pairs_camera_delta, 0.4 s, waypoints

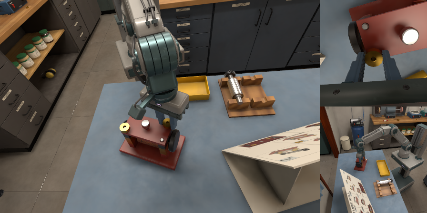R 21 45 493, 12 63 77, -85 -33 41, 29. Camera 548, -12 -62 -77

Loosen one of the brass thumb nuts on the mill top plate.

position x=+1 y=+1 z=+0 rotation rx=-6.1 ry=-33.6 rz=-40.5 grip=-10
